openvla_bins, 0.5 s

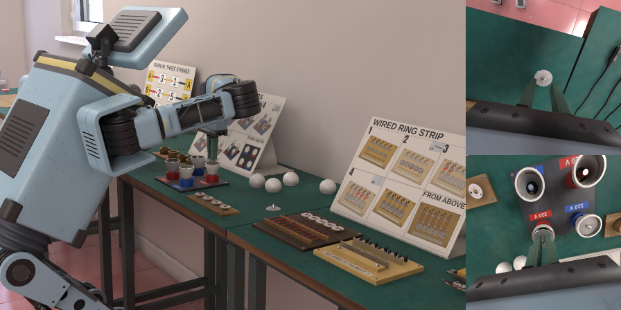R -67 1 2131, -2 97 24, -54 -21 82, 9. L -376 -21 2441, 0 97 24, -54 -20 82, 28. Base. Camera 603, 1 -97 -24

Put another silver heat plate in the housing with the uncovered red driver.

128 134 129 128 128 128 0 128 146 132 128 128 128 66 128 128 128
